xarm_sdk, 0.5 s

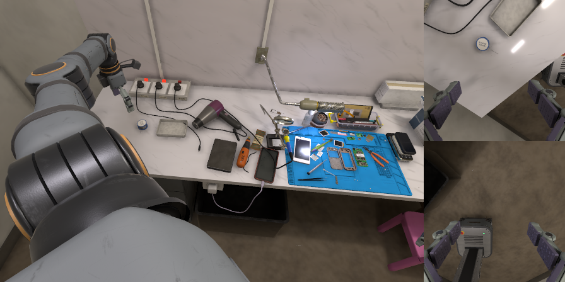R 641 -216 139, 0 0 -100, 0 -100 0, 106. L 257 775 203, 0 0 -100, 0 -100 0, 106. Camera 102 61 804, 39 48 -79, 78 -63 0
right.set_servo_cartesian([641.3, -215.8, 138.9, 179.9, 0.1, 0.0])
right.set_gripper_position(850)
left.set_servo_cartesian([256.9, 775.4, 203.1, 179.9, 0.1, 0.0])
left.set_gripper_position(850)

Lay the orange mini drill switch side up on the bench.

left.set_servo_cartesian([279.9, 740.9, 184.5, 179.4, 0.5, 2.6])
left.set_gripper_position(762)
